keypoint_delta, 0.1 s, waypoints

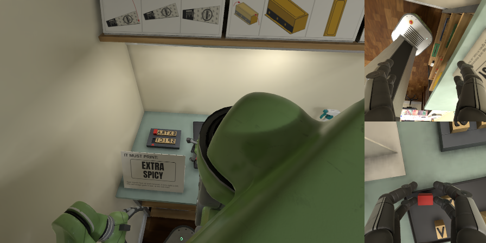R 70 770 419, -28 96 7, 21 -1 98, 32, tips 18 -23 147, 18 24 147, -18 25 147, -18 -25 146. L -169 663 61, 30 95 2, -7 0 100, 126, tips 18 74 147, 18 -74 147, -18 -74 147, -18 74 147. Base. Head -50 49. Camera 1631, 0 75 66, 100 0 0

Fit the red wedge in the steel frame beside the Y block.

R501500500500500506497500495t500503499i500497499m500496499r500503499 L499500500502500500501500500 B500500500 E504500
